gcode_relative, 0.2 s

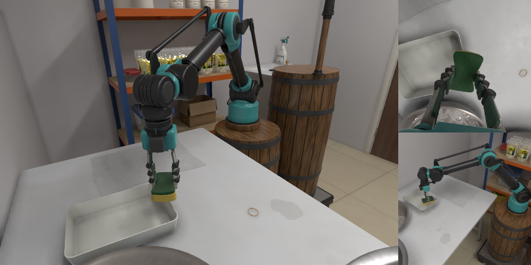R 854 418 118, -1 -1 -100, -86 50 0, 44. Camera 1024 942 498, -44 -81 -40, -87 49 -3

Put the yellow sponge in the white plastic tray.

G91 G1 X54.4 Y-13.6 Z-1.4 A0.3 B0.4 C12.7 S42.2
